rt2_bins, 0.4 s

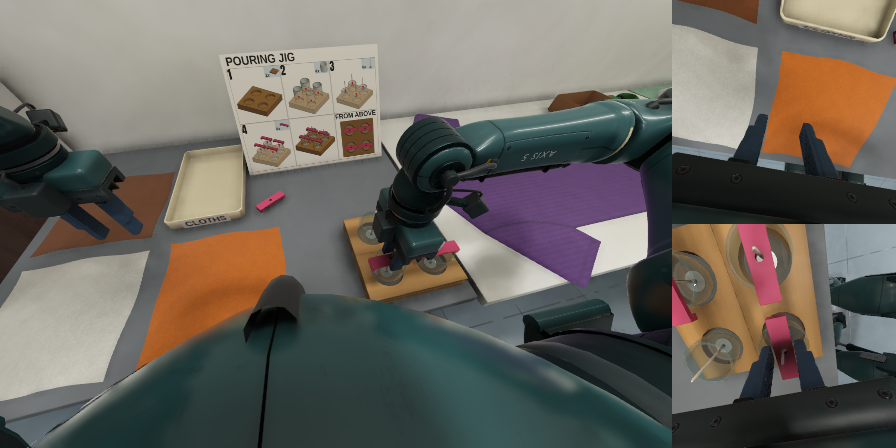R 284 -155 90, 0 1 -100, -100 -3 0, 26. L 381 280 162, 0 0 -100, 0 -100 0, 39. Base. Head -12 52. Camera 103 -15 441, 61 -12 -78, -20 -98 0

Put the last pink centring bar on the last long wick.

0 128 128 135 128 128 128 196 128 128 128 128 128 128 165 128 128 128 128 128
